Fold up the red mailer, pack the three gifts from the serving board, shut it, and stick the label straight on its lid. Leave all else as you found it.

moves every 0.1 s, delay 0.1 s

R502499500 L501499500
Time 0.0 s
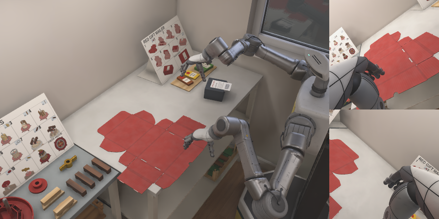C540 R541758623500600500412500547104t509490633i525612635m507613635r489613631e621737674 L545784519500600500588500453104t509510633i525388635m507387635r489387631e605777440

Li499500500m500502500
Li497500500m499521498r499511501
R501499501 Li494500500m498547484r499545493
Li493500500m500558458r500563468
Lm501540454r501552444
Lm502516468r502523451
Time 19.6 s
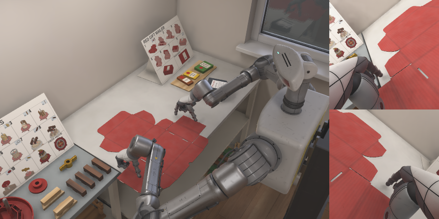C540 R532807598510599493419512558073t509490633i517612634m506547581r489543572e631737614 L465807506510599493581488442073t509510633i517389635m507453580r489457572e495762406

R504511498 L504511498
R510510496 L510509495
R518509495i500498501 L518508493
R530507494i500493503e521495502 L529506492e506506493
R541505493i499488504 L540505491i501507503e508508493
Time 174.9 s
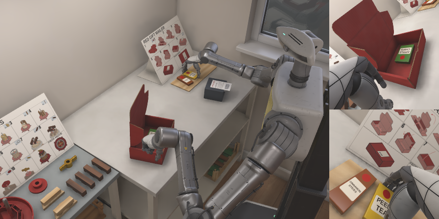C540 R545806703500600500418500557086t510500634i525602635m506603635r489603631e638766640 L493782506500600500558500419016t515472634i516427635m507453580r489457572e536759407

R499452498
R499443495500498500500t500508501i500496501
R495450483500494500500t500508501
R489464469500489500500t500508501r500498500
R481481453500484500500t500508500
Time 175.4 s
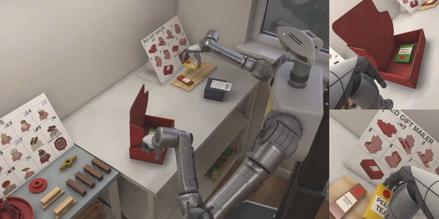C540 R544785700500600500416500554086t510500634i525602636m506603635r489603631e638760645 L493782506500600500558500419016t515472634i516427635m507453580r489457572e536759407

R476492443499480500500t500508500
R475499438499478500500t500508500
R475499437499477500500t500508501m501498500
R475499436499477500500t500508501
R474499436499477500500t500508501
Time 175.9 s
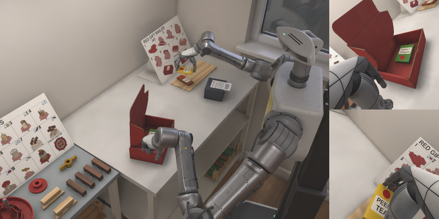C540 R531780669500600501402500518086t510500634i525602636m507603635r489602631e634761644 L493782506500600500558500419016t515472634i516427635m507453580r489457572e536759407

R474500436499477500500t500508500
R475500437499477500500t500508500m500498500
R475499437499477501500t500508500
R475499437499477501500t500508501e468505490
R475500436499477500500t500508501
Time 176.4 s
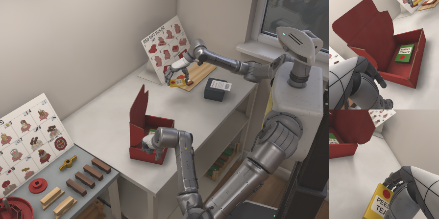C540 R519781637500600501403500478086t510500633i525602636m507603635r489603631e622763641 L493782506500600500558500419016t515472634i516427635m507453580r489457572e536759407

R476500435499477500500t500508501
R478500435499478500500t500508501
R482499435499478501500t500508501r499498501
R485500435499479501500t500508501
R487500434499479500500t500508500e464504479
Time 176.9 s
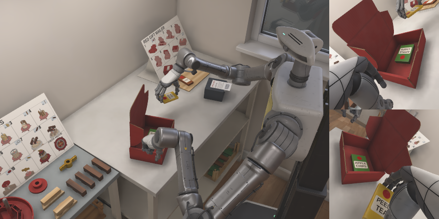C540 R508781604500600500419500441086t510500634i525602636m507603635r488603631e604764634 L493782506500600500558500419016t515472634i516427635m507453580r489457572e536759407

R488500434500479500500t500508500r500499500
R488500434500479500500t500508500
R488500436499480500500t500508501
R486501439499482501500t499508501
R481506452499488501500t499508501
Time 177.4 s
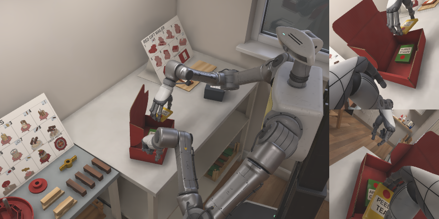C540 R502781573501600501443501418086t510500633i525602636m507603635r488603631e589764624 L493782506500600500558500419016t515472634i516427635m507453580r489457572e536759407

R477510466499494500500t499508501
R484507482t499508500
R495502494500500501500t499508500
Rt499508500
R502499502t499508501
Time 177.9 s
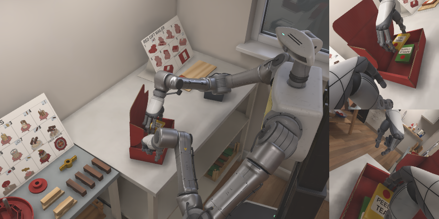C540 R494785557500600500454501411086t510500633i525602636m507603635r488603631e578763615 L493782506500600500558500419016t515472634i516427635m507453580r489457572e536759407

R501501502t499508501
R500512501t499508501
R500524500500501500500t499508500
R501532500t499508500
R501532500t499508500e508514491
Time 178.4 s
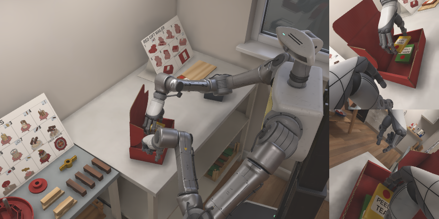C540 R494792557500600500453500412086t510500634i525602636m507603635r488603631e580766613 L493782506500600500558500419016t515472634i516427635m507453580r489457572e536759407

R502525500t499508501
R501516501t499508501
R501511501t499508501
R501509500t499506500i500497500m500499500
Rt500502500i500499500r500499500
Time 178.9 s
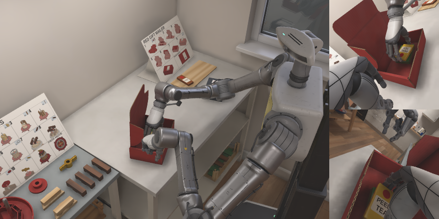C540 R494803557500600500453500412086t510500634i525602636m507603635r488603631e583770611 L493782506500600500558500419016t515472634i516427635m507453580r489457572e536759407

R501500500t500499500i500501500m500501500r500501500
hold
Ri500501500m500501500r500502500
Rt500499500i500501500m500502500
Rt500497500i500503500m500503500r500503500
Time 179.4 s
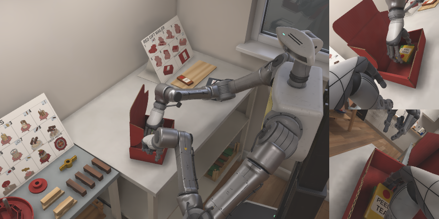C540 R494803557500600500453500412090t510498633i525604635m507604635r488605631e583770611 L493782506500600500558500419016t515472634i516427635m507453580r489457572e536759407

Rt499496500i500504500m500504500r500504500
Rm500502500
hold
hold
Rm499500500
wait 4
R502500501
R502500502
hold
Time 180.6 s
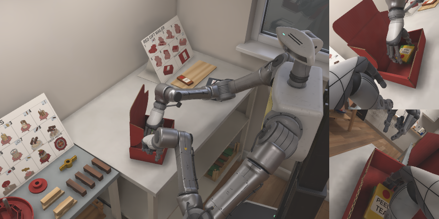C540 R494803557500600500453500412097t509494633i525608635m506608635r488608631e583770611 L493782506500600500558500419016t515472634i516427635m507453580r489457572e536759407

hold
hold
R502480500
R502461500t500503500i500498500m500498500r501499500
R504452502t501506500i500495500m500494500r501495500
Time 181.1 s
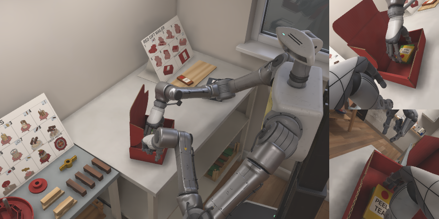C540 R494796558500600500453500412096t510495634i525607635m506607635r488608631e582768613 L493782506500600500558500419016t515472634i516427635m507453580r489457572e536759407

R508456507t501509500i500492500m500491500r500492500
R517467523499501500500t502510500i500490500m500490500r500490500
R525480541t502510500i500490500m500490500r500489500
R524491556500502499500t501506500i500490500m500495500r500490500e529496529
R519497563500503499500t501505500i500495500m500495500r500495500
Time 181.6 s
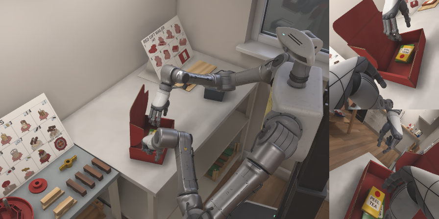C540 R501782569499600500452499412069t512508634i525594636m506594635r489595631e585763621 L493782506500600500558500419016t515472634i516427635m507453580r489457572e536759407

R515500565500504499500t500501500i499500500m500499500r500497500
R513500565500504499500t500506500i500498500m500498500
R514500565500504500500t500501500i500499500
R516500565500504500500t500502500i500499500
R518500564501504500500t500499500i500499500m500498500
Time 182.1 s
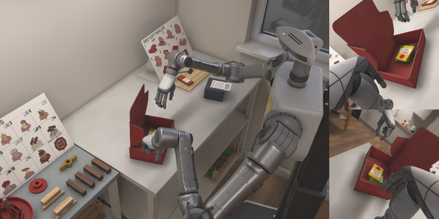C540 R509782606499600499445499416061t512513634i525590636m506591635r489590631e603758638 L493782506500600500558500419016t515472634i516427635m507453580r489457572e536759407

R519500563501504499500e521489516
R520500562500504499500e520490514
R522500561500505500500
R523499562501505500500
R524499562501505500500
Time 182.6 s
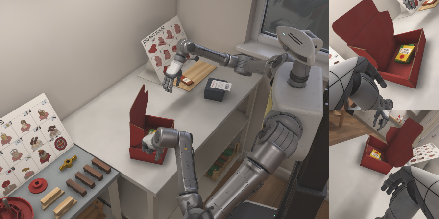C540 R518782636499600499439499421061t512512634i525589636m506590635r489590631e613753645 L493782506500600500558500419016t515472634i516427635m507453580r489457572e536759407

R524499561501504499500
R523500561501504499500
R523500561501505500500
R523500561501505500500
R523500559501505500500
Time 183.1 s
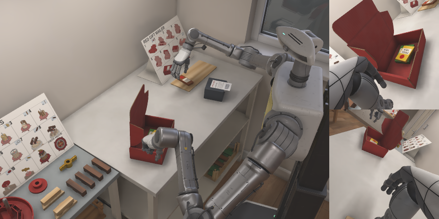C540 R529782669499600499433499426061t512512634i525589636m506589635r489590631e620745651 L493782506500600500558500419016t515472634i516427635m507453580r489457572e536759407

R521502553501504500500
R514513536501503499500
R507521516
R502517503
R501506499
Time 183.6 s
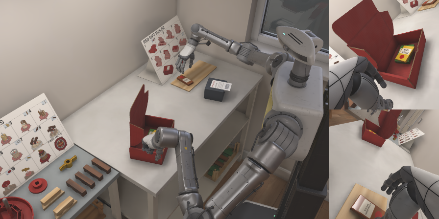C540 R536789689500600499429499429061t512512634i525589636m506589635r489590631e616740653 L493782506500600500558500419016t515472634i516427635m507453580r489457572e536759407

R500499498
hold
hold
hold
R500499498
R500498497
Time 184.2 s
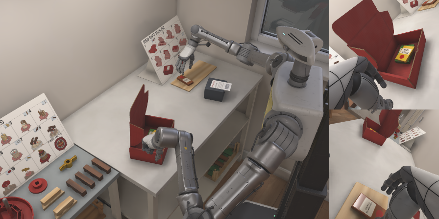C540 R536790689500600500429500429061t512512634i525589636m506589635r489590631e616740653 L493782506500600500558500419016t515472634i516427635m507453580r489457572e536759407

R500498497
hold
hold
R500513497
R499527495
R500534495
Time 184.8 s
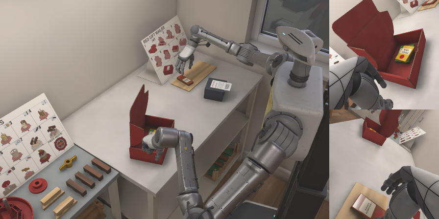C540 R535793688500600500429500429061t512512634i525589636m506589635r489590631e615743651 L493782506500600500558500419016t515472634i516427635m507453580r489457572e536759407

R500531497
R501524498
R501516498t500502500i500498500m500498500r500498500
R501508498t501505500i500495500m500495500r500495500
Ri500495500r500495500
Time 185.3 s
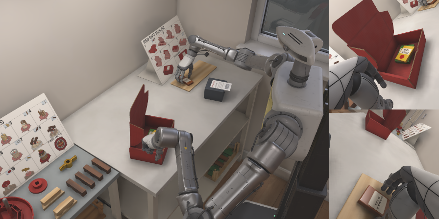C540 R535807687500600500429500429059t512513634i525588636m506588635r489589631e613747649 L493782506500600500558500419016t515472634i516427635m507453580r489457572e536759407

Rt501504500i500495500m500495500r500495500
Rt501504500i500495500m500495500r500495500
Ri500495500m500495500r500495500
Rt501504500i500494500m500495500r500495500
Ri500494500m500495500r500495500
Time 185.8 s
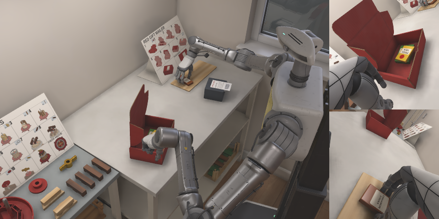C540 R535807687500600500429500429045t513519634i525581636m506581635r489581631e613747649 L493782506500600500558500419016t515472634i516427635m507453580r489457572e536759407

Rt500499500i500499500m500495500r500495500
Rt500502500i500498500m501500500r500495500
Rt501508499i500497499
Rt501509499i500496499m500501499r500499500
Rt501510499i499496499m500498499
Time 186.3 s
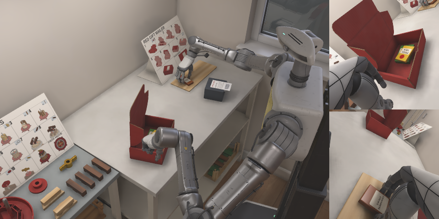C540 R535807687500600500429500429043t513519634i525577636m507578635r489576632e613747649 L493782506500600500558500419016t515472634i516427635m507453580r489457572e536759407

Rt501509499r500498499
Rt501508499
Rt501508499
Rt500508499r500499500
R501496499
R501485499
R501471499
R500454497
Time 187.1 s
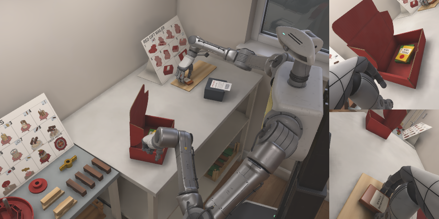C540 R535803688500600500429500429041t514520634i524578635m507578635r489577632e615745650 L493782506500600500558500419016t515472634i516427635m507453580r489457572e536759407

R499445494500501501500
R496449485500504501500
R492463472499508500500
R485480456499511500500
R480492445500514500500
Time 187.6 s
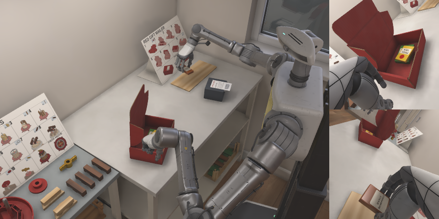C540 R533782682500600500425500433041t514520634i524578635m507578635r489577632e621742653 L493782506500600500558500419016t515472634i516427635m507453580r489457572e536759407

R479498439500516500500
R478499437499516500500
R479500438499516501500
R478500438499516501500
R479500438499516501500
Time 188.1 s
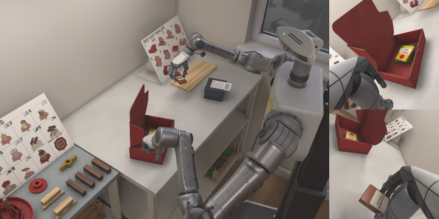C540 R522781649500600501409501459041t514520634i524578635m507578635r489577632e625755647 L493782506500600500558500419016t515472634i516427635m507453580r489457572e536759407

R478499438499516501500
R479500438500516500500
R479500438500516500500t500508499i500496499r500498499e468525472
R480500437500515500500t500508499e465525468
R481499438500514501500t500508499
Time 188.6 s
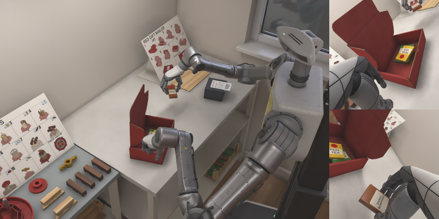C540 R511781616500600500401500487041t514520634i525578635m507578635r489576631e612768634 L493782506500600500558500419016t515472634i516427635m507453580r489457572e536759407

R483499438500514501500t500508499r500499500
R484500438500513500500t500508499
R484500437500513500500t500508499
R483501437500512500500t500508499
R483501439500512500500t500508499
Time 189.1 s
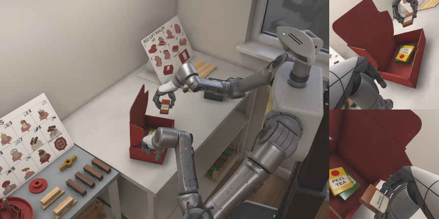C540 R502781584500600500401500512041t514520634i525578635m507578635r489577631e593776613 L493782506500600500558500419016t515472634i516427635m507453580r489457572e536759407

R482502444500511500500t500508499
R479506455500507500500t500508499
R477510468500503500500t500508499
R484507484t500508499
Rt500508499
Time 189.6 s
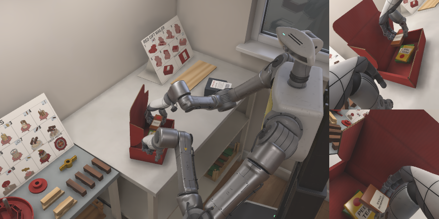C540 R492784561501600500403501525041t514520634i525578635m507578635r489577631e581776597 L493782506500600500558500419016t515472634i516427635m507453580r489457572e536759407

R501500501t500508499
Rt500508499i500496500
Rt500508499
Rt500508499m499498500
R502500502t500508499
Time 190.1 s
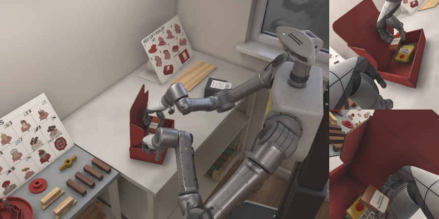C540 R491785559500600500403500525041t514520634i525578636m507578635r489577631e580776596 L493782506500600500558500419016t515472634i516427635m507453580r489457572e536759407

R502500504t500508499
Rt500508499
Rt500508499
Rt500508499
Rt500508499
R502502500t500508499
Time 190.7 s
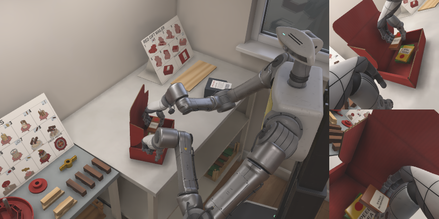C540 R491785560500600500403500525041t514520634i525578636m506578635r489577632e581776596 L493782506500600500558500419016t515472634i516427635m507453580r489457572e536759407

R502516501t500508499
R502529501t500508499
R502531501t499508499
R502525501500499501500t499508499e510506503
R502518500t499508499
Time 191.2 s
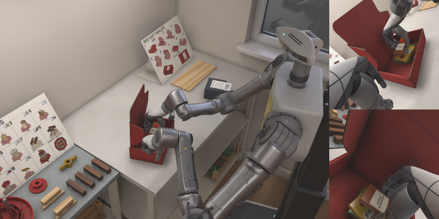C540 R491797560500600500403500524041t514520634i525578636m506578635r489577632e586780596 L493782506500600500558500419016t515472634i516427635m507453580r489457572e536759407

R502513501t500505499i500497499
Rt500502500i500499500m500499500r500499500
R501501500t500499500i500501500m500501500r500501500
R501499500
Rt500499500i500501500m500502500r500502500
Ri500501500
Rt499497500i500504500m500504500r500504500
Rt499496500i500507500m500506500r500507500
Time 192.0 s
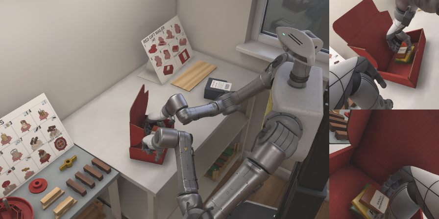C540 R491801560500600500403500524045t513518634i525580636m506580635r489579632e588781597 L493782506500600500558500419016t515472634i516427635m507453580r489457572e536759407

Ri500505500
Rt500499500
Rt500502500
hold
hold
R501481500
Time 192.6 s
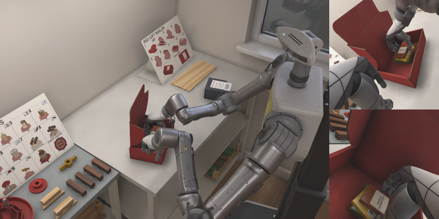C540 R491801560500600500403500524053t513517634i525585636m506585635r489585632e588781597 L493782506500600500558500419016t515472634i516427635m507453580r489457572e536759407

R502464501
R506457504
R513462510499500500500t500501500i500498500m501498500r500499500
R522470526495499501500t500505500i499496500e510497521
R529479543490498501500t500501500i500499500m500499500e528503532 L502499504499499501500t500498500i500500501
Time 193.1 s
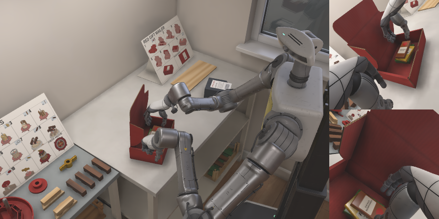C540 R496783565499600497403499523049t513518634i525583636m507584635r489585632e586778601 L493782506500600500558500419016t515472634i516427635m507453580r489457572e536759407

R530486555485497502500e540506536 L504500518497494502500t500496499i500501500
R527489559482497504500e545505534 L506502534496488504500t501486497i501512497m500500498r500500498
R525491560481497504500e546503531 L507503545495485506500t500498500i500503500m500500501r500500499
R523492559480496504500e542500526 L507503548494484506500t500492498i501509498m500500499r500500498
R513493552477496504500 L506504547494484506500t499507501i500495501m500500501r500500501
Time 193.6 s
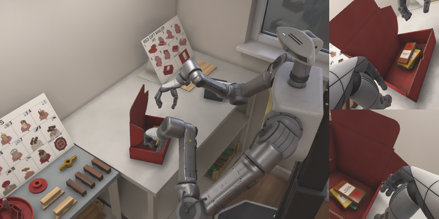C540 R508777593495594467401500517050t513518634i525584636m506584635r489585632e608780618 L494783522495600493573499432005t516464633i517433635m507453580r489457570e531766428

R502495544474497505500 L503507543495485506500i499496501
R490497536470497505500 L494515533496490505500
R481500529469497505500 L484524521498495503500
R471501522473498504500 L479531511
R463501517480499503500 L479536504
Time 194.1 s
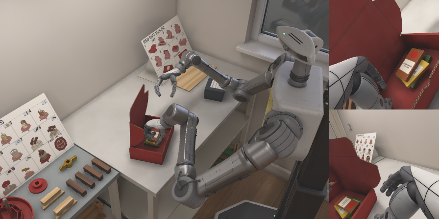C540 R503775609492568427401500511050t513518634i525584636m506584635r489585632e611778621 L490791537490598485583500444013t515470634i516429636m507453580r489457571e529769446

R453501512489500502500 L485539501
R445501508 L492539500
R440501506 L498533499
R443501505 L500525498
R464500502 L500513498
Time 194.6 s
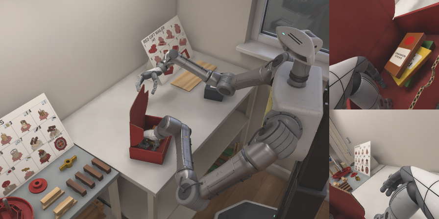C540 R476776615492556418400500510050t513518634i525584636m506584635r489585632e588767620 L485809538490598485583500444012t515470634i516430635m507453580r489457571e533773447

R487500500
Lt500499501i500497501
hold
hold
hold
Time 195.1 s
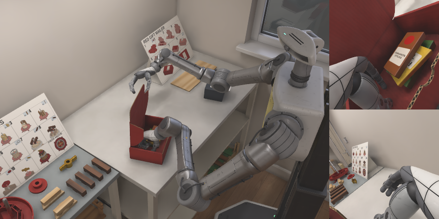C540 R470776615491557419401500511050t513518634i525584636m506584635r489585632e579760619 L485809538489598486583501444012t515470634i516430635m507453580r489457571e533774447

R499500498 Li500497500
R498500497
hold
Li500497501
Lt500501501
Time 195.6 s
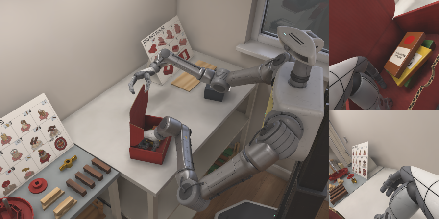C540 R470776615491558419401500511050t513518634i525584636m506584635r489585632e579760619 L485809538490598485583500444012t515469634i516430635m507453580r489457571e533773447

hold
R498500493 Li500496501
R493500476
R493500465
R502499469
R514499479500501500500
R523500487499503500500 Li499496501
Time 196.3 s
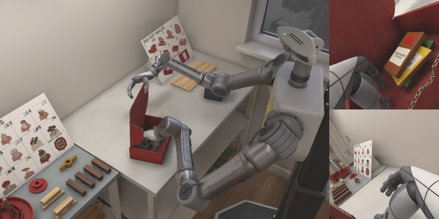C540 R469776604491558419401500511050t513518634i525584636m506584635r489585632e580765614 L485809538490598486583500444012t515469634i517430635m507453580r489457571e533773447

R526500488499504500500 Lt500502500
R525500484500504500500e524525489 Li499495501
R520500478500505500500
R512500472499505500500
R504500470499505500500t500501501i500496500m500497500r500497500
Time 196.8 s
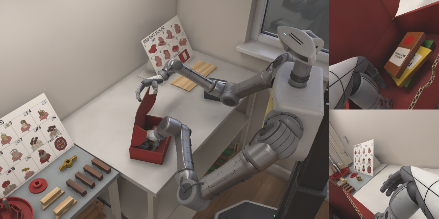C540 R480776597485558420402499519047t514521634i525584636m506584635r489585632e593778610 L485809539490598486583500444012t515470634i516430635m507453580r489457571e533774447

R495500471t500503501i500494500m500495500r500495500
R490500476500502500500t501504500i500494500m500495500r500495500 L501510497500499499500
R490500484t501505500i500493500m500495500r500494500 Li500494501
R493501490t501505500i500493500m500495500r500494500 Li499494501
R495501492t501505500i500493500m500495500r500494500
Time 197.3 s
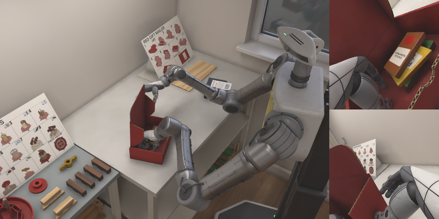C540 R479776585480557421403499524038t514523634i525577636m506578635r489579632e594782603 L485809538490598486583501444012t515470634i516430635m507453580r489457571e533774447

R495501492t501505500i500493500m500495500r500494500 Li499493502
R494501493t500500499i500493500m500495500r500494500
R493501494t500499500i500493500m500495500r500494500
R493501494i500493500m500495500r500494500 L501511498t500501501i499493501
R493501495i500493499m500495500r500494500
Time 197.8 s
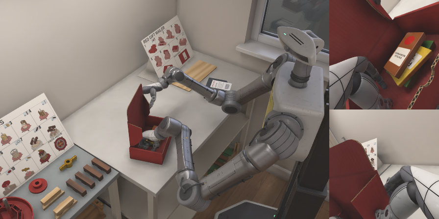C540 R477776582480557420403499524026t514526634i525565636m506570635r489569632e592782601 L485809538489598486583501444012t515470634i516430636m507453580r489457571e533774447

R493501496i499492499m500495500r500494500 Li499492501
R494501497i499499500m500495500r500494500
R494501498i500501500m500495500r500494500
R495501498m500495500r500494499
Rm500494500 Lt499502501
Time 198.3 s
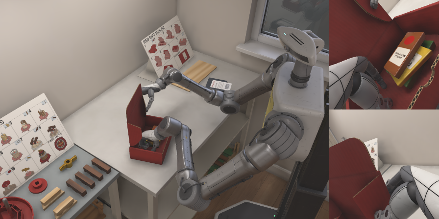C540 R474777580480557420403499524021t514524635i525560636m506562636r489559632e590781600 L485809538490598486583500444012t515469634i516429635m507453580r489457571e533774447

R498500499m500494500
R498500500t502518496i498492497m500497498
Rt504535489i497483493m500494496r500496498 Lt499503500
Rt506547479i496477488m499490493r500494497
Rt503534484i496479489m499489493
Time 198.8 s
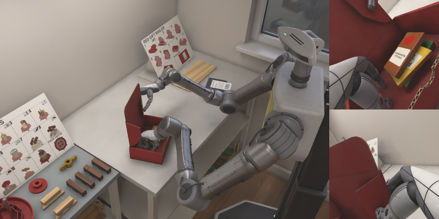C540 R473777580480557421403499524002t516537632i525555634m506555634r489554630e589781600 L485809538490598486583500444012t515470634i516429635m507453580r489457571e533774447

Rt502527489i496481491m500490495r500497499
Rt501526490
Rt502530487i496479490m500490495r500497499
Rt501526490i496483492m499492496
Rt500525490
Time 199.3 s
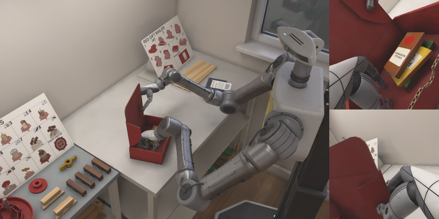C540 R473777580480557420403499524001t516537633i525554635m506554634r488554630e589781600 L485809539490598486583501444013t515470634i516429635m507453580r489457571e533774447

Rt500525490i495484492 Li500492501
Rt501531487i493483491m499492495r500497498
R500499501t502535484i492482490m499491495r500496498
R500499501500500500500t502538481i492479488m499490494 Lt500499500i500500501
Rt501534484i494480489m499491495 Lt500490498i501509498m500500498r500500498
